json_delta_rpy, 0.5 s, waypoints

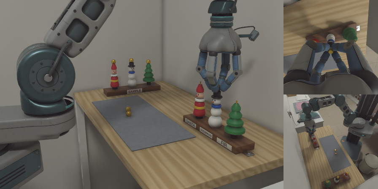R 505 -431 151, 0 0 -100, -98 17 0, 15, tips 0 -17 157, 17 0 157, 0 17 157, -17 0 156. Camera -289 -586 370, 85 43 -30, 44 -90 -2

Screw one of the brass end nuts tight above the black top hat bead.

{"arm": {"position": {"x": 0.4, "y": 0.7, "z": -0.3}, "rotation": {"roll": 0.0, "pitch": 0.0, "yaw": -3.0}, "grip": 0.16, "thumb": {"thumb_x": 0.0, "thumb_y": -5.6, "thumb_z": 0.3}, "index": {"index_x": 5.6, "index_y": 0.0, "index_z": 0.3}, "middle": {"middle_x": 0.0, "middle_y": 5.4, "middle_z": 0.3}, "ring": {"ring_x": -4.3, "ring_y": 0.0, "ring_z": 0.2}}}
